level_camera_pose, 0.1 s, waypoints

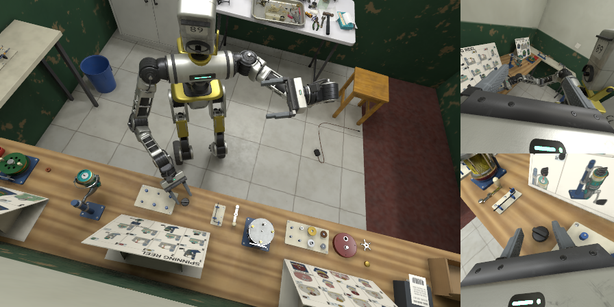R -102 1113 303, 50 58 -65, -79 0 -61, 58. L 191 615 512, -98 15 -10, -13 -19 97, 110. Base. Camera 1161, 10 89 44, 99 -11 0
R475778326550558435421500439058 L548654378402515490487481597110 B500500500

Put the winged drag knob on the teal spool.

R475780325549557434420500440058
